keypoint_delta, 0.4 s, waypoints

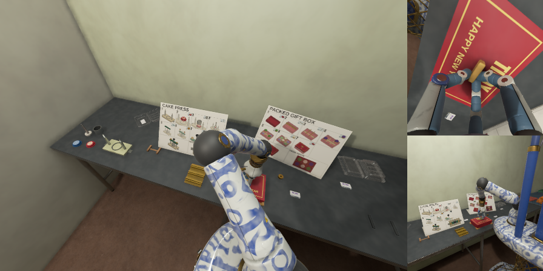R 234 749 378, -3 100 -5, 30 6 95, 7, tips 0 -15 146, 6 7 144, -7 7 144. Base. Camera 813, 0 73 68, 100 0 0

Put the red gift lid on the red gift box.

R500512500502500505497500491t500519490i489484489m511487490
